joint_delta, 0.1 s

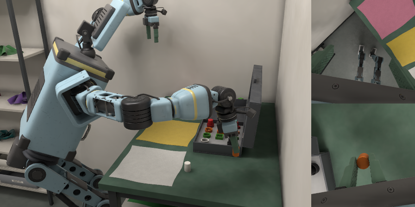R joints 141 73 -110 78 87 -78 36, 553 -596 112, 23 -13 -97, -51 -86 0, 23. L joints 169 27 -111 73 129 -106 44, 517 193 393, 0 0 -100, 0 -100 0, 110. Torso joints 344. Base. Camera -47 -1478 718, 30 88 -37, 94 -34 -5

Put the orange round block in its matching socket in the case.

R523490481579493490587494
